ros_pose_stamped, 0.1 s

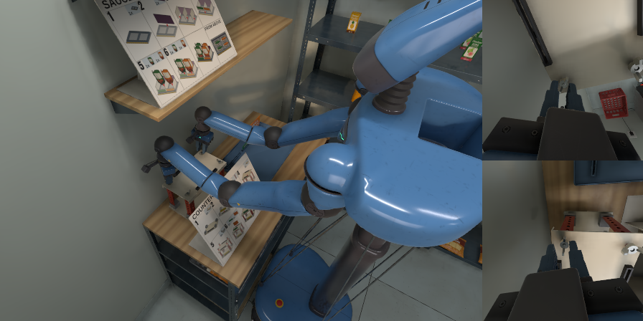R 707 -36 1045, 14 0 -99, -98 -14 -14, 23. L 715 196 1044, 14 0 -99, -84 54 -11, 16. Base. Camera 53 691 1984, 35 -59 -73, -85 -53 2
right_pose: {position: {x: 0.7072, y: -0.0361, z: 1.0454}, orientation: {x: -0.752, y: 0.656, z: -0.055, w: 0.047}}
right_gripper: {position: 0.0233}
left_pose: {position: {x: 0.7149, y: 0.1960, z: 1.0438}, orientation: {x: -0.479, y: 0.875, z: -0.033, w: 0.060}}
left_gripper: {position: 0.0162}
base: {forward: 0.0000, left: 0.0000, turn_left: 0.000}

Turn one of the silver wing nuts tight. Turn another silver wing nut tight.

right_pose: {position: {x: 0.7066, y: -0.0361, z: 1.0480}, orientation: {x: -0.891, y: 0.448, z: -0.063, w: 0.033}}
left_pose: {position: {x: 0.7152, y: 0.1960, z: 1.0464}, orientation: {x: -0.682, y: 0.728, z: -0.049, w: 0.053}}
left_gripper: {position: 0.0232}
base: {forward: 0.0000, left: -0.0002, turn_left: -0.001}
